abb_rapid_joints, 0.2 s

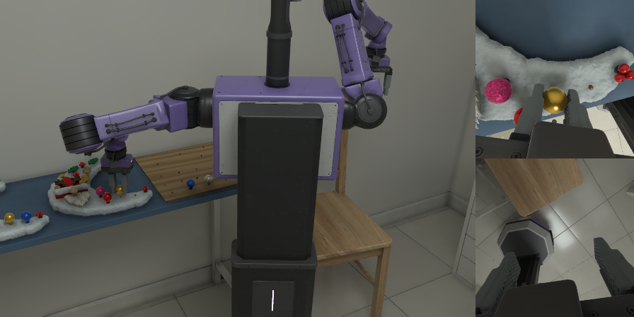R joints 160 -16 -28 108 47 -75 -14, 451 -348 344, 0 0 -100, 0 -100 0, 94. L joints 91 126 62 127 -85 -81 25, 230 502 63, 0 0 -100, -4 -100 0, 28. Torso joints 763. Base. Camera -1256 80 927, 89 2 -45, 2 -100 1
T_ROB_R: MoveAbsJ [160.4,-16.4,-28.4,108.0,47.2,-75.4,-14.4], vmax, fine, tool0;
T_ROB_R: g_MoveTo 94.0;
T_ROB_L: MoveAbsJ [91.1,126.1,61.6,126.9,-84.9,-81.3,25.3], vmax, fine, tool0;
T_ROB_L: g_MoveTo 28.3;
Set_torso [762.9];
Set_base [0.0,0.0,0.0];

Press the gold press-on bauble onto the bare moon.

T_ROB_L: MoveAbsJ [91.2,125.6,60.4,126.2,-86.0,-80.0,25.0], vmax, fine, tool0;
T_ROB_L: g_MoveTo 1.3;
